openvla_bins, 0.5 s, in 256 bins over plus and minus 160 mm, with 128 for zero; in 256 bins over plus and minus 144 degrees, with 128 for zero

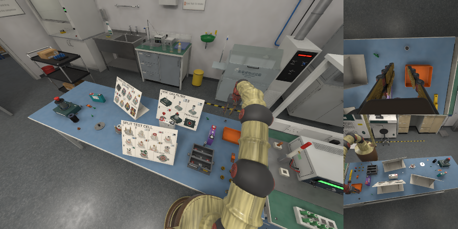R 487 -19 998, 0 67 74, 94 25 -23, 41. Base. Camera 918, 0 -66 -75

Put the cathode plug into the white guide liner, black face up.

163 157 201 128 129 128 78 128 128 128
